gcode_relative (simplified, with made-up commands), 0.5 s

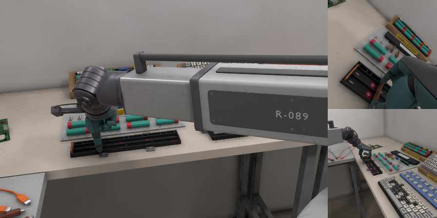R 668 306 12, -1 -2 -100, 95 -32 0, 16, tips 15 21 121, 15 73 123, 7 32 71, -8 28 65, -17 31 56. Base. Camera -117 513 494, 80 -41 -44, -47 -88 -4

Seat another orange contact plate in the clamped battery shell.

G91 G1 X0.0 Y0.0 Z0.0 A0.0 B0.0 C0.0 S27.3
M100 (thumb) -1.0 -8.3 0.0
M100 (index) -0.2 9.5 0.1
M100 (middle) 0.0 2.0 8.2
M100 (ring) 0.0 1.0 7.2
M100 (little) -0.4 -0.1 1.7
